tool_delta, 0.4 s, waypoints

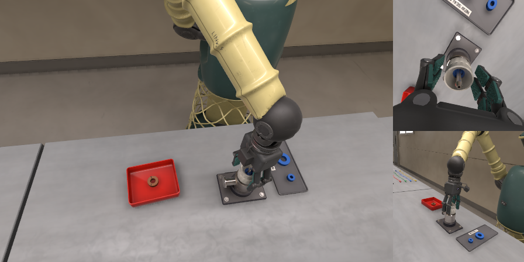R 163 534 250, 0 100 -1, 40 -1 -92, 69. Base. Camera 1498, 3 81 59, 100 -4 0

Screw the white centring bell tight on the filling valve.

R500500500500500403500 B500500500
